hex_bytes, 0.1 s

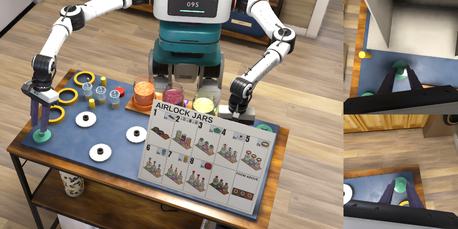R -450 1233 1082, -17 95 -26, -82 1 57, 38. L 275 1274 1049, -1 98 -17, -100 0 8, 39. Base. Camera 1318, 3 73 68, 100 -4 0

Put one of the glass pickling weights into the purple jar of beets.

800800800800800800B38800800807800800800E6F800800800
